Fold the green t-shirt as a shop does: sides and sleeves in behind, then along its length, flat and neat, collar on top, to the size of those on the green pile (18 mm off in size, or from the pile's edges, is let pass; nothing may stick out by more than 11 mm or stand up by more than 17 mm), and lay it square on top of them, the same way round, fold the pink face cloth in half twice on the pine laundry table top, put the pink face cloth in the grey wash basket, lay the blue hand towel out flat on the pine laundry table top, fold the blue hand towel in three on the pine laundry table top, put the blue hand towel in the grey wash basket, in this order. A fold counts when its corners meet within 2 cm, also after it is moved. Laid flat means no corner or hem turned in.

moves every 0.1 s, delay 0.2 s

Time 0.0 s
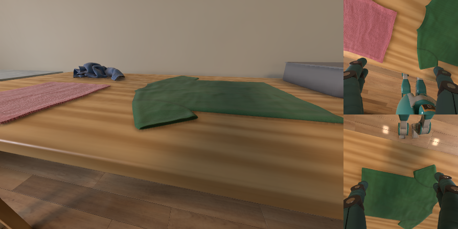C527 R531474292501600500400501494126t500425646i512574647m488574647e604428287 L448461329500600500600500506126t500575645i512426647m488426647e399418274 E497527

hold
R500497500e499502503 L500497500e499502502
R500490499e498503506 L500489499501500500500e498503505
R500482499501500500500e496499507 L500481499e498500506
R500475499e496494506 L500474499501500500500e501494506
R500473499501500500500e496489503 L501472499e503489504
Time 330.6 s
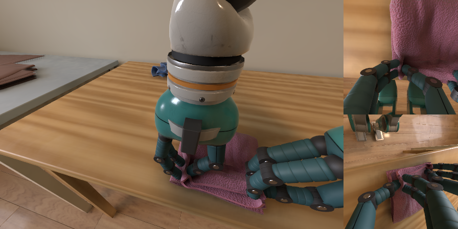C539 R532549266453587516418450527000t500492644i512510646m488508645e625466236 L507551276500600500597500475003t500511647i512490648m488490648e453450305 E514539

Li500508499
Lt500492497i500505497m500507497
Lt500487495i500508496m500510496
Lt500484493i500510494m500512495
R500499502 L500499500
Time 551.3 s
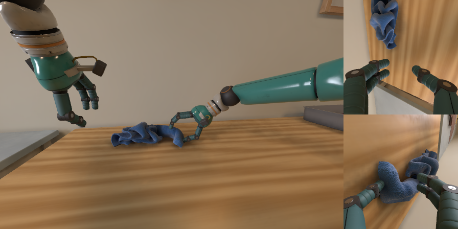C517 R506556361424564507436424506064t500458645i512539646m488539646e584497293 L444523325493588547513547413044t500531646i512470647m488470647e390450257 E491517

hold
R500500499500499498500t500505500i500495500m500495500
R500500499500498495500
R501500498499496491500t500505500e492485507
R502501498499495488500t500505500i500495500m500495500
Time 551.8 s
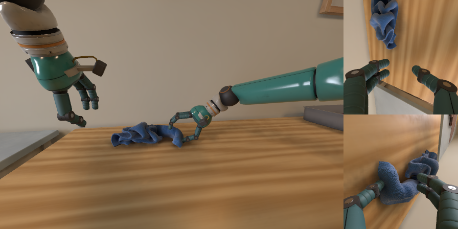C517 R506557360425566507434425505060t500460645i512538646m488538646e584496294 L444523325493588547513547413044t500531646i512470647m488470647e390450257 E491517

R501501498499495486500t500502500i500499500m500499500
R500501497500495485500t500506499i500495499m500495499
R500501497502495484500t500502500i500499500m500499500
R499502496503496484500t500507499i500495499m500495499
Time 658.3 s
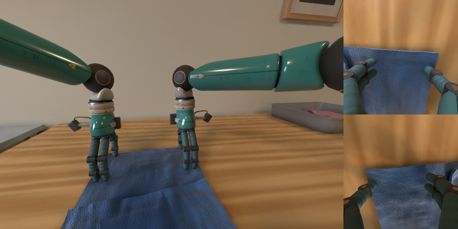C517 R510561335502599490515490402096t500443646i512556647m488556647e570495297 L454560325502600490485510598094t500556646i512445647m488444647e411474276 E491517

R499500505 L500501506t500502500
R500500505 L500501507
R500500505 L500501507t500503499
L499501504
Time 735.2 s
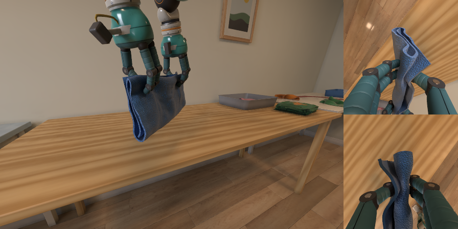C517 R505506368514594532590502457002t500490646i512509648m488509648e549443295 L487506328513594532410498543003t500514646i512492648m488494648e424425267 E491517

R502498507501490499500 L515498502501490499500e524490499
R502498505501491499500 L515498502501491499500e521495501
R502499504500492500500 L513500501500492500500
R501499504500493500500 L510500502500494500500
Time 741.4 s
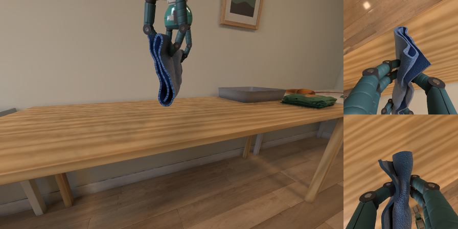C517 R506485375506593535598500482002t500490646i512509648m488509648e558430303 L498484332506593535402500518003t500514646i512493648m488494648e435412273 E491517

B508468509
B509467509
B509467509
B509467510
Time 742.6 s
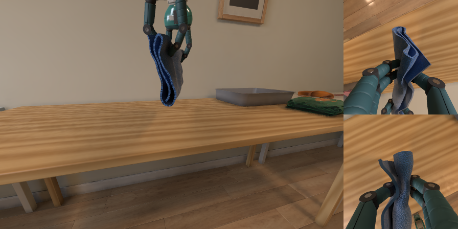C517 R506485375506593535598500482002t500490646i512509648m488509648e559430303 L498484332506593535402500518003t500514646i512493648m488494648e435412273 E491517

B510461510
B510461511
B511460511
B511460511
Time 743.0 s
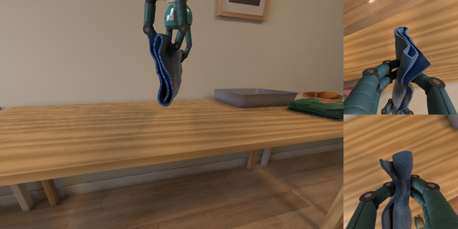C517 R506485375507593535598500482002t500490646i512509648m488509648e559430304 L498484332506593535402500518003t500514646i512493648m488494648e435412273 E491517

B511460511
B510460511
B510460511
B511460512
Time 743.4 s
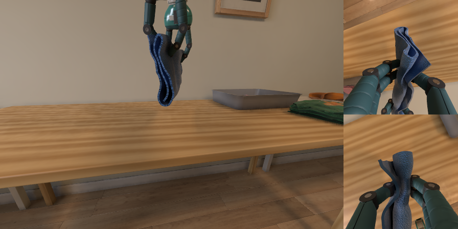C517 R506485375506593535598500482002t500490646i512509648m488509648e559430303 L498484332506593535402500518003t500514646i512493648m488494648e435412273 E491517

B511459512
B511459511
B511459511
B510460511
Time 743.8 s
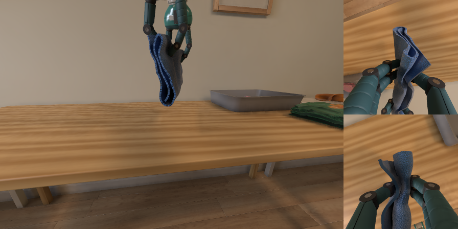C517 R506485375507593535598500482002t500490646i512509648m488509648e557430302 L498484332506593535402500518003t500514646i512493648m488494648e433412272 E491517

B510460511
B511459512
B511459512
B511460511
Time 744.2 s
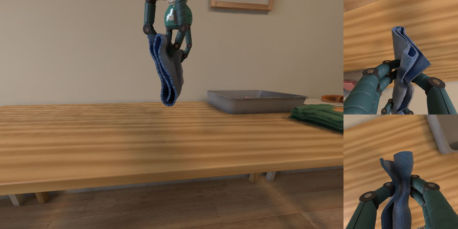C517 R506485375507593535598500482002t500490646i512509648m488509648e559430304 L498484332506593535402500518003t500514646i512493648m488494647e435412273 E491517

B510460511
B510461511
B510461511
B511461511
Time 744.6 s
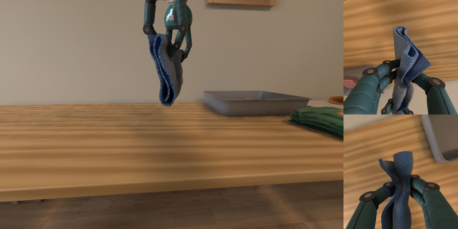C517 R506485375506593535598500482002t500490646i512509648m488509648e557430302 L498484332506593535402500518003t500514646i512493648m488494647e433412272 E491517

B510462511
B510462511
B510462510
B510463510
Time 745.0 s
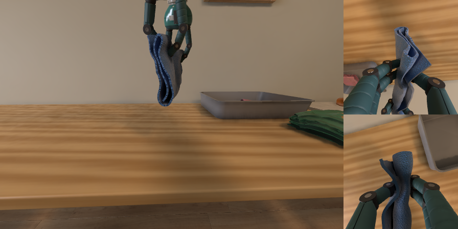C517 R506485375507593535598500482001t500490646i512509648m488509648e557430302 L498484332506593535402500518003t500514646i512493648m488494647e433412272 E491517

B510463510
B509464510
B509464510
B509465510
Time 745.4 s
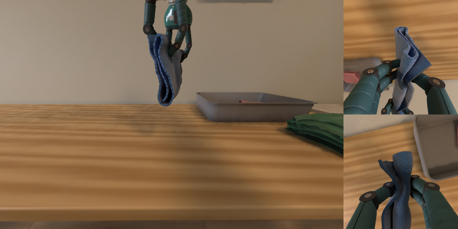C517 R506485375506593535598500482001t500490646i512509648m488509648e559430303 L498484332506593535402500518003t500514646i512493648m488494647e435412273 E491517

B509466510
B509467509
B509467509
B508468509
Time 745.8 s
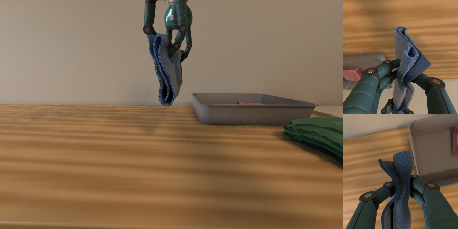C517 R506485375506593535598500482001t500490646i512509648m488509648e558430303 L498484332506593535402500518003t500514646i512493648m488494647e435412273 E491517

B508469509
B508470509
B508470508
B507471508
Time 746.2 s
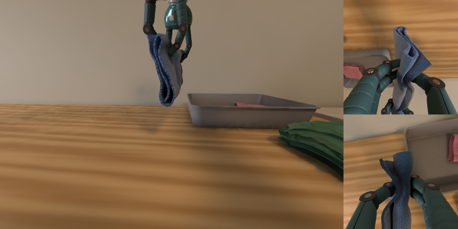C517 R506485375506593535598500482001t500490646i512509648m488509648e557430302 L498484332506593535402500518003t500514646i512493648m488494647e433412272 E491517

B507472508
B507474507
B507475507
B506476507
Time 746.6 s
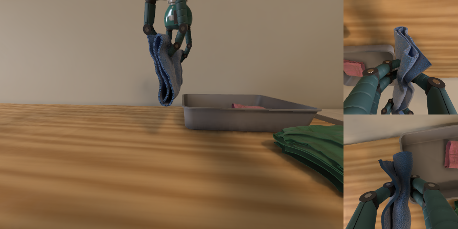C517 R506485375506593535598500482001t500490646i512509648m488509648e558430303 L498484332506593535402500518003t500514646i512493648m488494647e434412273 E491517

B506476507
B506477506
B505479506
B505480505
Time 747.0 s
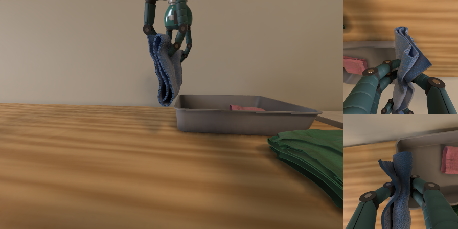C517 R506485375506593535598500482001t500490646i512509648m488509648e557430302 L498484332506593535402500518003t500514646i512493648m488494647e433412272 E491517

B505481505
B505482505
B504483505
B504485504
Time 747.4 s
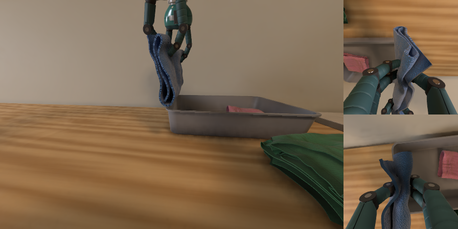C517 R506485375506593535598500482001t500490646i512509648m488509648e558430303 L498484332506593535402500518003t500514646i512493648m488494647e434412272 E491517

B504486504
B503487504
B503488504
B503489503
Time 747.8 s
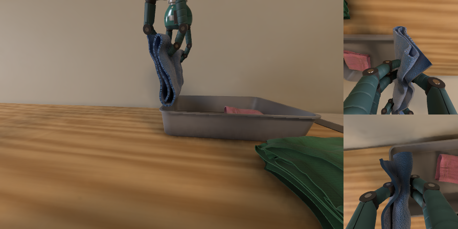C517 R506485375506593535598500482001t500490646i512509648m488509648e558430303 L498484332506593535402500518003t500514646i512493648m488494647e434412272 E491517

B502490502
B502492502
B502494502
B501495502
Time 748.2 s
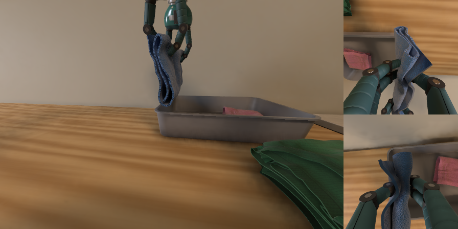C517 R506485375506593535598500482001t500490646i512509648m488509648e557430303 L498484332506593535402500518003t500514646i512493648m488494647e434412272 E491517

B501496501
B501497501
hold
hold
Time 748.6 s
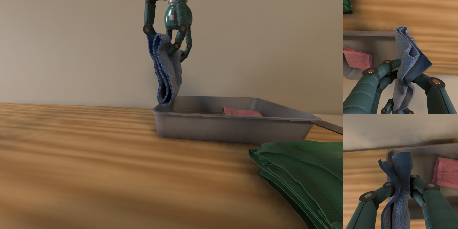C517 R506485375506593535598500482001t500490646i512509648m488509648e557430303 L498484332506593535402500518003t500514646i512493648m488494647e433412272 E491517

hold
hold
hold
hold
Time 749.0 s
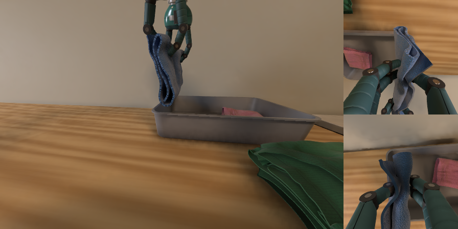C517 R506485375506593535598500482001t500490646i512509648m488509648e557430302 L498484332506593535402500518003t500514646i512493648m488494647e434412272 E491517

hold
hold
hold
hold
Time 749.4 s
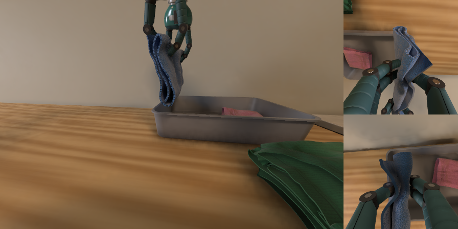C517 R506485375506593535598500482001t500490646i512509648m488509648e557430302 L498484332506593535402500518003t500514646i512493648m488494647e433412272 E491517

hold
R501500503 L501500503
R501500506 L502500507500499500500
R502500510500499500500 L503500511
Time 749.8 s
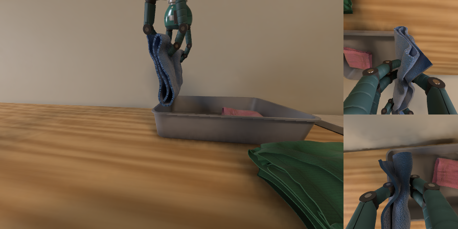C517 R506485375506593535598500482001t500490646i512509648m488509648e557430302 L498484332506593535402500518003t500514646i512493648m488494647e434412272 E491517

R502501513 L503500513500499500500
R502501514500499500500 L504501513
R502501513 L504501512500499500500
R503501511500499500500 L504501511
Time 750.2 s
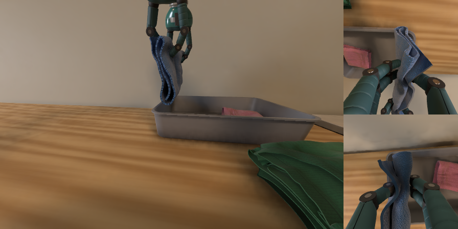C517 R507485380506593535599500483001t500490646i512509648m488509648e554433304 L500484337506593535401500517003t500514646i512493648m488494647e437415275 E491517

R503501509 L503501510501499500500
R502503508501499500500 L503503509
R502505508 L503506507500499500500
R502509508500499500500 L503509507
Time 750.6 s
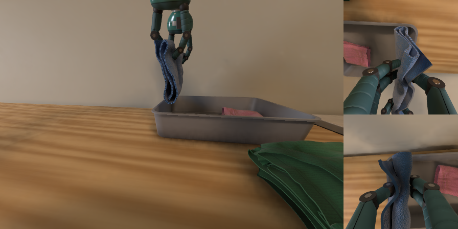C517 R508486385506593535599500484001t500490646i512509648m488509648e551436305 L501485342505593536401500516003t500514646i512493648m488494647e440417277 E491517

R501512506 L503511506
R501510504 L502510504
R501507502 L501506502
L501503500
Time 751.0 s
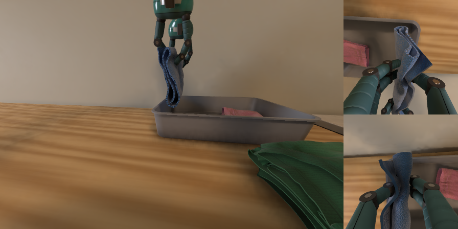C517 R509490387505593535599500485001t500490646i512509648m488509648e550439306 L502489344505593535401500515003t500514646i512493648m488494647e442420279 E491517

R500501500 L500501500
hold
hold
hold
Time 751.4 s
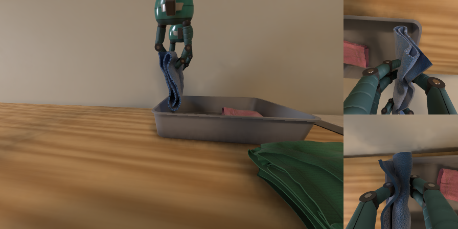C517 R509491388505593535599500485001t500490646i512509648m488509648e550440306 L503490345505593535401500515003t500514646i512493648m488494647e442420279 E491517

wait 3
R501501500 L500501500
R501503500500501500500 L499503500
R502506500 L499505500500501500500
R501507500500502500500 L498507500500502500500
R502509500 L498509500500503500500
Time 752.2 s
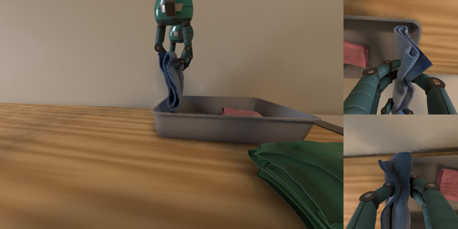C517 R509492388505593535599500484001t500490646i512509648m488509648e550440306 L502491345505593535401500515003t500514646i512493648m488494647e441421280 E491517

R501510500500502500500 L498509500
R501510500 L499510500
R500511500 L500510500
R501511500 L500510500
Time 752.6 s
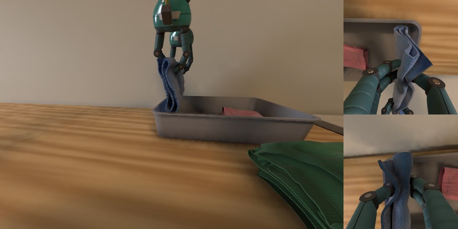C517 R510496388506593535598500481001t500490646i512509648m488509648e551442307 L502495345506593535402500519003t500514646i512493648m488494647e440422280 E491517

R501510500 L500510500
R501510500 L501511500500500501500
R501512500500500501500 L501511500
R501512500 L501511500500500501500
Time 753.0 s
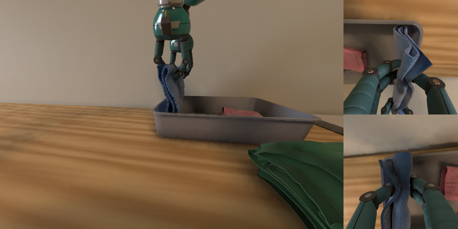C517 R510501388506593535598500481001t500490646i512509648m488509648e552443307 L502500345506593535402499519003t500514646i512493648m488494647e441424282 E491517

R501511500501500501500 L501511499
R501510500501500501500 L501511499501500501500
R501509500 L501509500
R500507500500500501500 L501507500500500501500
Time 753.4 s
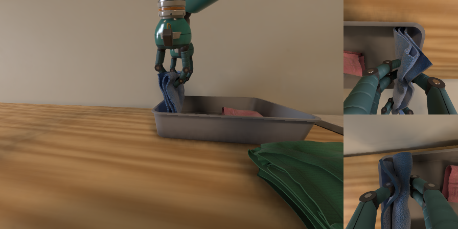C517 R511506387505593536598502481001t500490646i512509648m488509648e554445308 L502505345505593535402498519003t500514646i512493648m488494647e442426283 E491517

R500505500 L500505500500500501500
R500503500500499501500
hold
hold
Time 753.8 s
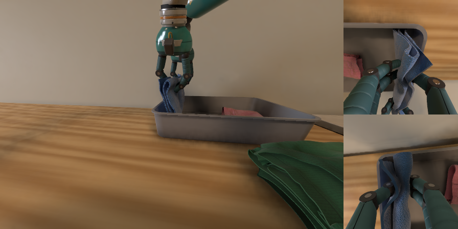C517 R511509387504593536598503481001t500490646i512509648m488509648e556446308 L502508345503593536402496519003t500514646i512493647m488494647e443427283 E491517

hold
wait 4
R502501500500500501500 L502502500500500501500
R503503500500500502500 L503503500500500502500
R505506499501500503500 L505505499501500503500
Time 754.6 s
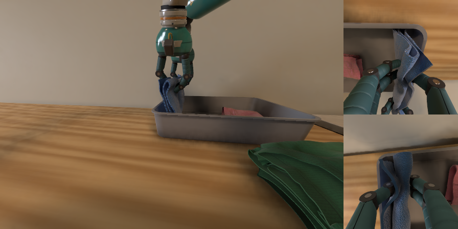C517 R511509388503593536598505481001t500490646i512509648m488509648e556446308 L503508345503593536402496519003t500514646i512493647m488494647e444427283 E491517

R506507499501500504500 L507506499501499504500
R509508499501499505500 L509508498501499505500
R510509499501499506500 L510509498501499506500
R512509499501499506500 L512509498502500507500
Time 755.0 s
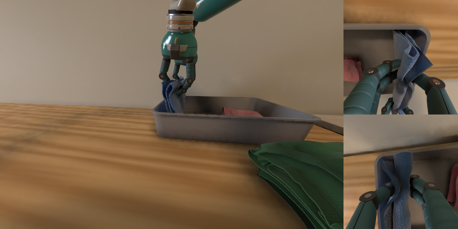C517 R514512387496593537598511482001t500490646i512508648m488509648e563446308 L506511344496593537402489518003t500514646i512493647m488494647e450428284 E491517

R512508498501499506500 L512507499502500507500
R512507498502500507500 L513507498501500506500
R513507498501500507500 L513506498501499506500
R513507498501499507500 L513506498502499507500
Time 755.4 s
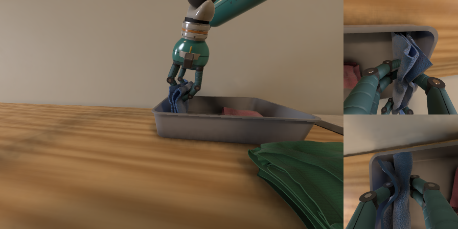C517 R518515387488591539596520483001t500490647i512508648m488509647e573447308 L511514343488592538404480518003t500514646i512493647m488495647e460431283 E491517

R512507498501499507500e521502495 L513506498502500507500
R512508498501500506500e519501494 L513507498501500507500
R512508498501500506500 L512509498501500506500
R512509498501500507500 L512510498502500506500
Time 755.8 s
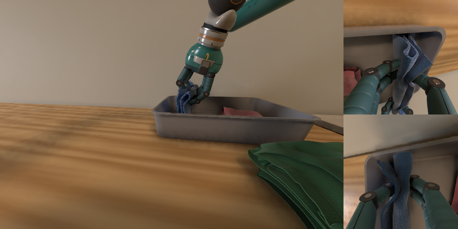C517 R524518386479589540594530484001t500490647i512508648m488509647e582448306 L516517343479589540406470517003t500514646i512493647m488495647e471435282 E491517

R511509499501499507500 L512509499502499507500
R511510498501499506500 L512510498501499507500
R510510498502500506500 L511511498501500506500
R510512498502500506500 L510512499502500506500
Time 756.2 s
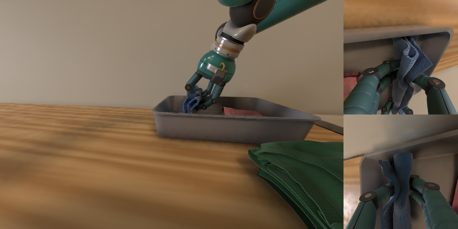C517 R528522385470586541591539485001t500490647i512508648m488509647e590452303 L521521342469586541409460515003t500514646i512493647m488495647e481442280 E491517

R509512499501500506500 L509512499502500506500
R508510499501500505500 L509511499501500505500
R507509499501500504500 L507509499501500504500
R505508499500500503500 L504507499501500503500
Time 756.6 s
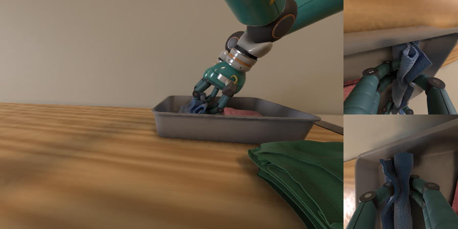C517 R532527384463582543587547485001t500490647i512508648m488508647e596455301 L525526341462582543413453514003t500514646i512493647m488495647e489451278 E491517

R503505500500499502500 L503504499
R501502500 L502503499500500501500
R500501500
hold
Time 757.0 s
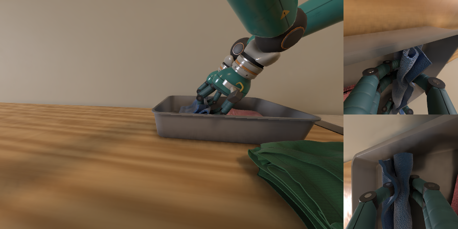C517 R534530384460581543586550486001t500490647i512508648m488508647e598458301 L526529341460581543415450514003t500514646i512493647m488495647e492455277 E491517

hold
hold
R500502501500500501500 L501501501
R500503502500499501500 L502503502500499501500
R500505502500498501500 L502505502500498501500
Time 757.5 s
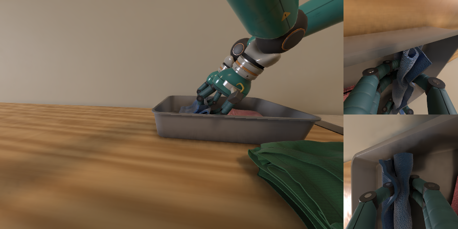C517 R534530384459581543585551486001t500490647i512508648m488508647e598458301 L527529341459581543415450514003t500514646i512493647m488495647e492456277 E491517

R499506503500498501500 L503505502500498501500
R499506503501498502500 L503506503500498502500
R499506503501498502500 L503505503501498502500
R499505503500498501500 L503505501
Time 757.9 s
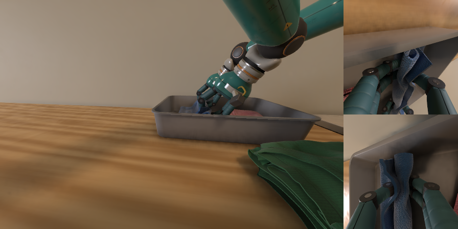C517 R533533386456580542585552489001t500490647i512508648m488508647e598461301 L528532342456580541415448511003t500514646i512494647m488495647e496463274 E491517

R499503502500498501500 L502504501501499501500
R500503501 L501502501
hold
L500499500500500500500
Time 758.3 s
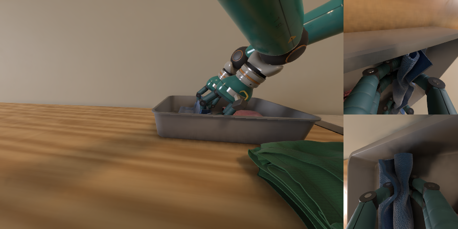C517 R533534386454579541584553491001t500490647i512508648m488508647e597464302 L528533343455579541416447509003t500514646i512494647m488495647e499470272 E491517

L500500500
hold
hold
hold
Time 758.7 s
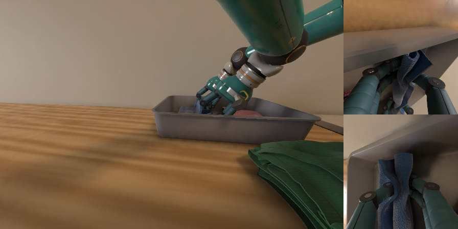C517 R533534386455579541584553491001t500490647i512508648m488508647e597464302 L528533343455579541416447509003t500514646i512494647m488495647e499470272 E491517

hold
R500499500t500514493i500489495m500490495 Lt500486494i500509496m500509496
Rt500501497i500502498m500502498 Lt500497497i500497499m500496499
R499499500t500485499i500517499m500517500 L499499500t500512499i500482500m500481500
Rt500479499i500521499m500522500 Lt500517499i500476499m500476499
Rt500478500i500523500m500522500 Lt500519499i500476499m500475499
Rt500488500i500513500m500512500 Lt500511500i500486500m500486500
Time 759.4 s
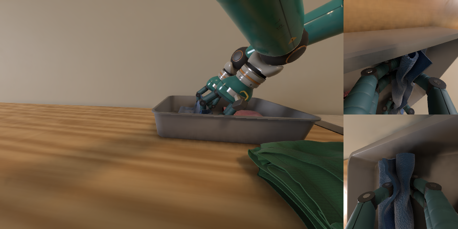C517 R533534386455579541584553491023t500479646i512519647m488520647e597464302 L528533343455579541416447509023t500522645i512481647m488482647e499469272 E491517

Rt500496500i500505500 Lt500504500i500495500m500494500
hold
Lt500499500m500501500
R499499500m500499500 L499499500
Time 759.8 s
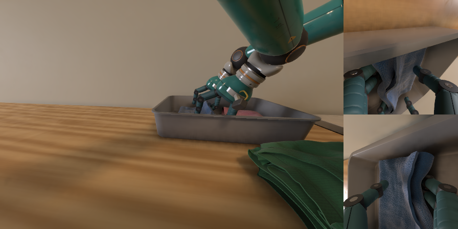C517 R533534386454579541584553491047t500467646i512532647m488532647e597464302 L528533343455579541416447509047t500533645i512468647m488468647e499469272 E491517

R499498500 L498498500
R498498500 L498498500
R498498500500500499500 L498498501499500499500
R499497500500500498500 L499498501499500498500
R499496500500500497500 L499497500500499497500
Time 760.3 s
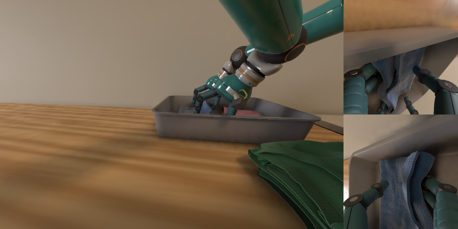C517 R532533386455579541584553491047t500468646i512532647m488531647e597463302 L528532343455579541416447510047t500532645i512468647m488469647e497467273 E491517

R499497500499500497500 L499496499500499497500
R500496500499500497500 L500496500499500497500
R501496500500500496500 L500496500499500496500
R501495500500500496500 L500495499500500496500
